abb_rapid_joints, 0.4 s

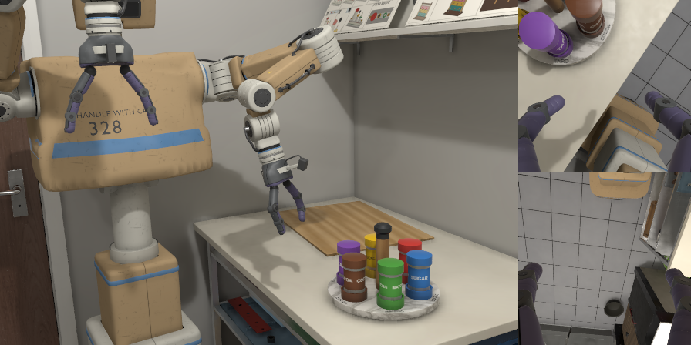R joints 142 -3 -121 70 -84 59 61, 394 -113 469, 0 0 -100, 0 100 0, 126, tips 0 -74 146, 0 74 147. L joints 110 32 -124 136 -73 -18 -50, 329 291 190, 25 15 -96, 51 -86 0, 85, tips 0 51 146, 0 -51 146. Torso joints 617. Base. Camera 1365 -340 568, -86 46 -21, 48 88 -4
T_ROB_R: MoveAbsJ [141.9,-2.9,-120.5,69.8,-83.8,58.7,61.0], vmax, fine, tool0;
T_ROB_R: g_MoveTo 126.1;
T_ROB_R: Set_thumb [0.0,-74.4,146.1];
T_ROB_R: Set_index [0.0,73.6,146.7];
T_ROB_L: MoveAbsJ [109.7,32.3,-124.5,135.6,-72.7,-18.2,-50.1], vmax, fine, tool0;
T_ROB_L: g_MoveTo 84.7;
T_ROB_L: Set_thumb [0.0,50.8,146.4];
T_ROB_L: Set_index [0.0,-50.5,146.0];
Set_torso [617.2];
Set_base [0.0,0.0,0.0];

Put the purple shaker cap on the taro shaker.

Stop;
